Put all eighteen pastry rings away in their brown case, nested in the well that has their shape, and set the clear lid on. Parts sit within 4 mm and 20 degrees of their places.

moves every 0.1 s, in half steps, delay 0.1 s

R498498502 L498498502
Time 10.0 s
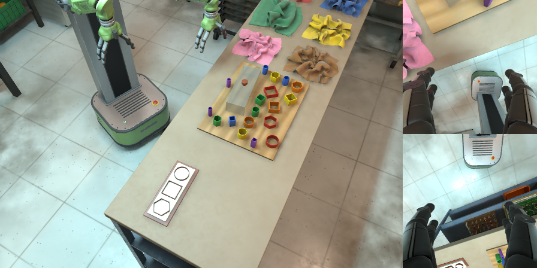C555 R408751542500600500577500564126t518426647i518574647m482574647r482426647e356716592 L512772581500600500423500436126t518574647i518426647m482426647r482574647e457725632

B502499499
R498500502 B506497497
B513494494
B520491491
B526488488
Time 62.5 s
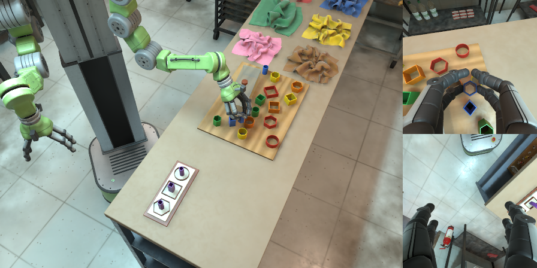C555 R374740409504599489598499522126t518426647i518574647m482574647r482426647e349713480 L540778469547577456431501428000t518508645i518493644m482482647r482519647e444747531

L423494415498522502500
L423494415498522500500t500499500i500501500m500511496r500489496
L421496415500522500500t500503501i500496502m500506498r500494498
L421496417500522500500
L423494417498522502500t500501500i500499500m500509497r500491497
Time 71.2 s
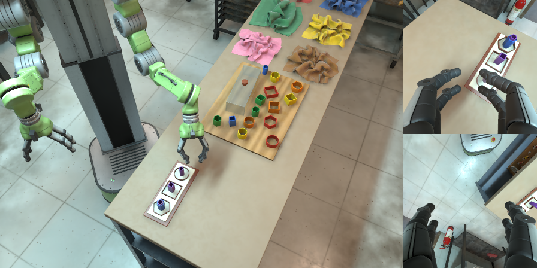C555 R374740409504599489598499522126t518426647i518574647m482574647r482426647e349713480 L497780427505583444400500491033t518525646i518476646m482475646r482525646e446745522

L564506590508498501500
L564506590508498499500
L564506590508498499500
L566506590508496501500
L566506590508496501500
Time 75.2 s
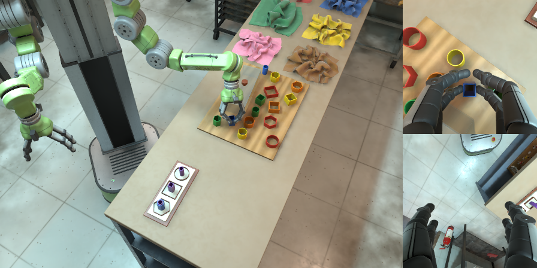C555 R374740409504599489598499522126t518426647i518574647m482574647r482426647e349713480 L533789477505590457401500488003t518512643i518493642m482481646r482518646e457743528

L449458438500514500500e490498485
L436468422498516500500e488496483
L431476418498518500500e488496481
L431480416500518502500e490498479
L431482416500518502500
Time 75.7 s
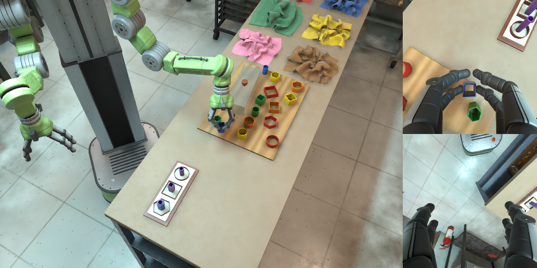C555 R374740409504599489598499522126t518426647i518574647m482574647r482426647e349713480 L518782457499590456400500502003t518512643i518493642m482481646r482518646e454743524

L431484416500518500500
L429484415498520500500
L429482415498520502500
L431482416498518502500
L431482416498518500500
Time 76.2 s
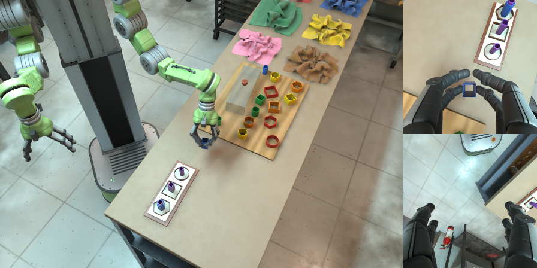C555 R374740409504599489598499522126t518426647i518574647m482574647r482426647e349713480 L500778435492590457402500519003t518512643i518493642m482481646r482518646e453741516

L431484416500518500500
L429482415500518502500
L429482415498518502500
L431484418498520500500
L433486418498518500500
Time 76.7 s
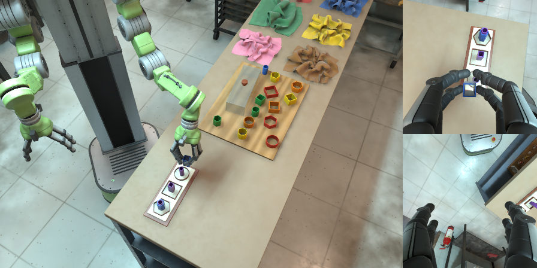C555 R374740409504599489598499522126t518426647i518574647m482574647r482426647e349713480 L482774413485590459406500535003t518512643i518493642m482481646r482518646e453736503

L436492424498516500500
L445502435500514500500
L461514455500510500500
L479522475498506500500
L491518491
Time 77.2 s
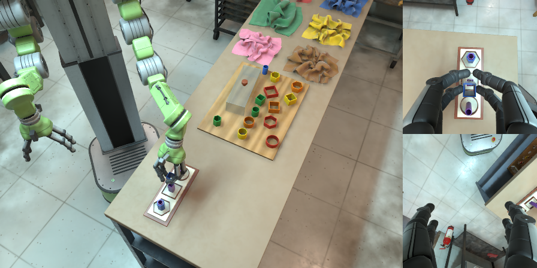C555 R374740409504599489598499522126t518426647i518574647m482574647r482426647e349713480 L470776398481590461411500545003t518512643i518493642m482481646r482518646e452732493

L498508500
hold
hold
hold
hold
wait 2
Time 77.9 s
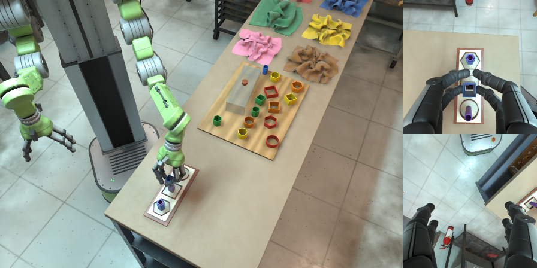C555 R374740409504599489598499522126t518426647i518574647m482574647r482426647e349713480 L469777397481590461411500545003t518512643i518493642m482481646r482518646e452733493

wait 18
L500502504
L498508504
L498514504
L498516502
L500522502
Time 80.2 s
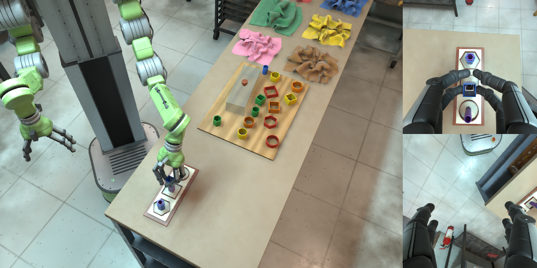C555 R374740409504599489598499522126t518426647i518574647m482574647r482426647e349713480 L469780398481590461411500545003t518512643i518493642m482481646r482518646e452733493

L500528502
L500532502
L500532502
L498530502
L498530504
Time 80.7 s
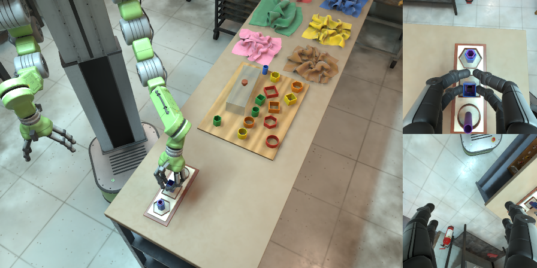C555 R374740409504599489598499522126t518426647i518574647m482574647r482426647e349713480 L469788398480590461411500545003t518512643i518493642m482481646r482518646e452735494

L500520502
L500512502i500499500r500489496
Lt500503501i500495501m500507497r500493497
Lt500508503i500488504m500500499r500500499
Lt500511503i500484504m500495501r500505501
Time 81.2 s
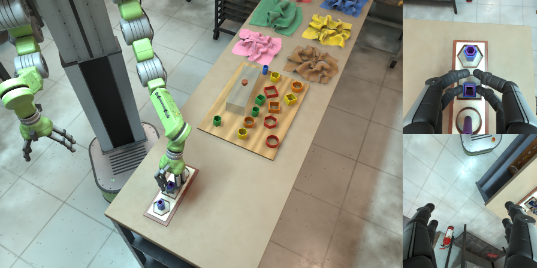C555 R374740409504599489598499522126t518426647i518574647m482574647r482426647e349713480 L469792398481590461411500545011t518515645i518488644m482480645r482519646e452735494

Lt500509502m500495501r500506501
Lm500495501r500506501
Lm500498500r500503500
Lm500499500r500501500
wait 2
L501476506
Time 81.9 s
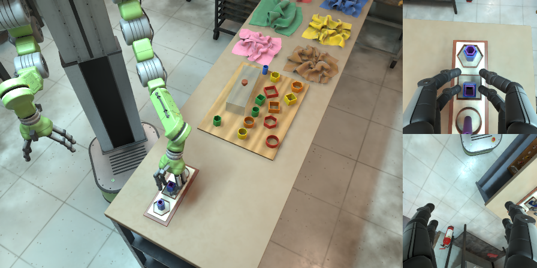C555 R374740409504599489598499522126t518426647i518574647m482574647r482426647e349713480 L469792398481590461411500545032t518524647i518476646m482475646r482525646e452735494

L506456515t500503500i500496500m500497500r500503500
L522448539498498502500t500504500e505510525
L535458564498496502500m500497500e505520545
L548476588498494502500e503524561
L555490599498494502500e500522568
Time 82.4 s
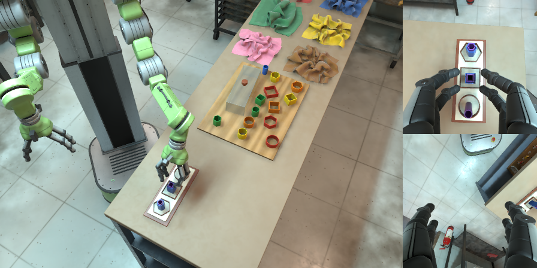C555 R374740409504599490598498522126t518426647i518574647m482574647r482426647e349713480 L474782407481589459410501543040t518528647i518472646m482473646r482528646e452738503

L557502603498494504500e499522566
L557506601496492504500e497520562
L557508601496492502500e493518558
L557508603498494502500
L557506603498494502500
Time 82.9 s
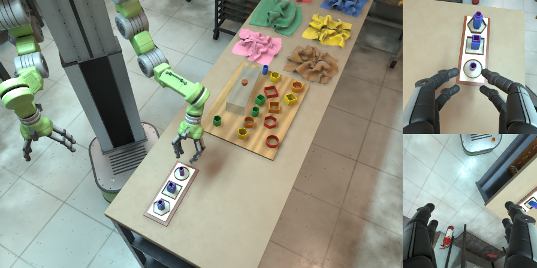C555 R374740409504599489598499522126t518426647i518574647m482574647r482426647e349713480 L489783432482587454407500537040t518528647i518472646m482472646r482528646e450743519

L557506601498492502500
L557506603498492502500
L557506603498494502500
L557508601498494500500
L557508599496492500500
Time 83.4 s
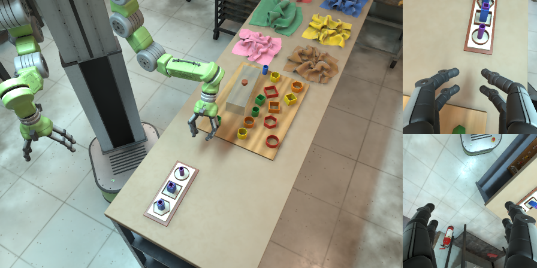C555 R374740409504599489598499522126t518426647i518574647m482574647r482426647e349713480 L504784458483585450405500531040t518528647i518472646m482472646r482528646e449744528

L552510594498492502500
L545510584498494502500
L533512562498496500500
L522516541
L510514521
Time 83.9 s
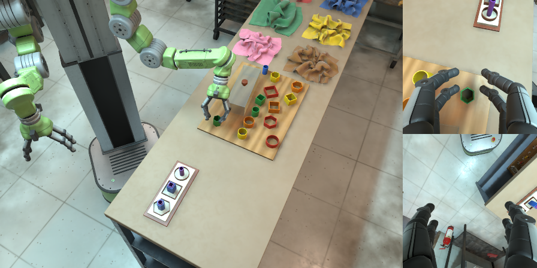C555 R374740409504599489598499522126t518426647i518574647m482574647r482426647e349713480 L516787479485583447404500526040t518528647i518472646m482472646r482528646e451744532

L501508506
hold
hold
L498498502
hold
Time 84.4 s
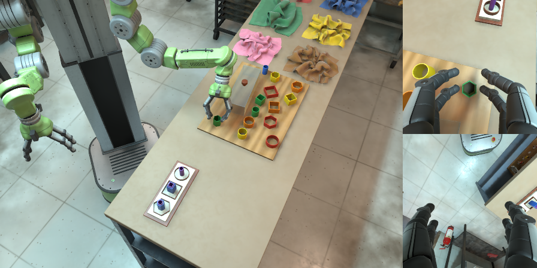C555 R374740409504599489598499522126t518426647i518574647m482574647r482426647e349713480 L516789480486584447404500526040t518528647i518472646m482472646r482528646e451745532

L500500502
L500508502
L500518502
L500524502
L498522502t500497500i500502500m500502500r500497500
L498516502t500492500i500508500m500508500r500492500
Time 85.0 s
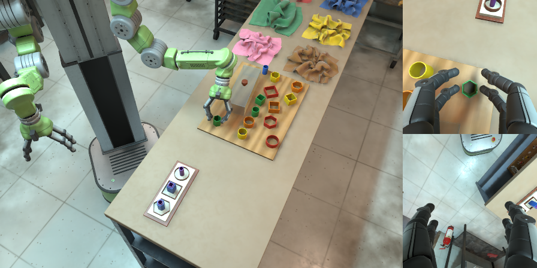C555 R374740409504599489598499522126t518426647i518574647m482574647r482426647e349713480 L517793480485584447404500527040t518528647i518472646m482472646r482528646e451745532

L498510502t500488500i500512500m500512500r500488500
Lt500490500i500511500m500511500r500489500
Lt500499499i500502499m500503499r500496499
Lt500500498i500503497m500508496r500491496
Lt500497497i500506496m500512494r500487494
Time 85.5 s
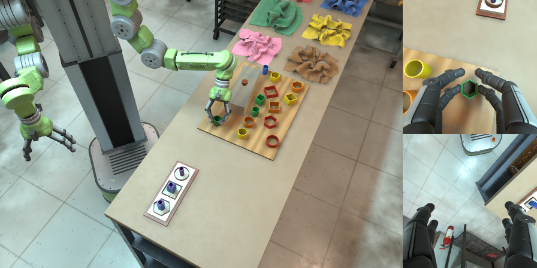C555 R374740409504599489598499522126t518426647i518574647m482574647r482426647e349713480 L517794480486584447404500526019t518517646i518483646m482477647r482522647e451746532

Lt500496498m500513495
Lm500512496r500488496
Li500501500
hold
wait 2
L496478496
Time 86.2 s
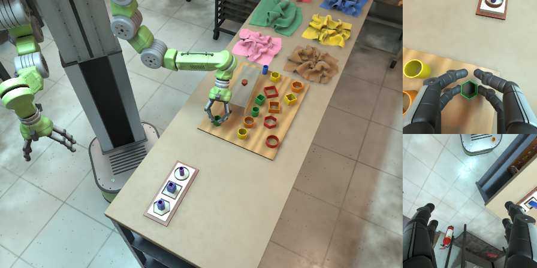C555 R374740409504599489598499522126t518426647i518574647m482574647r482426647e349713480 L517795480486584447404500526010t518514644i518488643m482477646r482522646e451746532

L491456487500498500500
L476446463500496500500
L461448437500494500500
L451460418500494500500e481504490
L446474407500492500500e483506488
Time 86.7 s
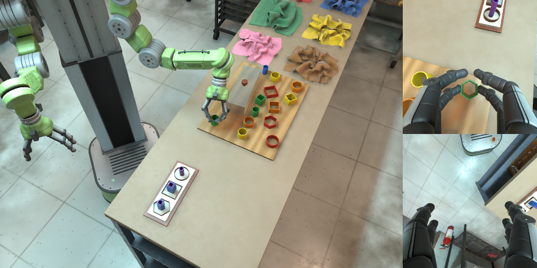C555 R374740409504599489598499522126t518426647i518574647m482574647r482426647e349713480 L512784471488584447403500523010t518514644i518488643m482477646r482522646e448745530

L443484403500492502500e485506488
L445484403498492500500
L444486405498492500500
L444486405498490500500
L444484405498490500500
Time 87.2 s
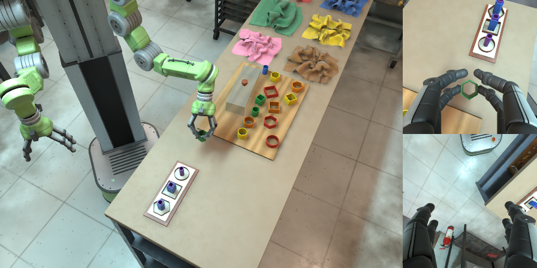C555 R374740409504599489598499522126t518426647i518574647m482574647r482426647e349713480 L498780445491584447401500516010t518514644i518488643m482477646r482521646e445745526

L445484403498490500500
L445486403498492500500
L445486403498492502500
L444486405498492502500
L446484405498490500500
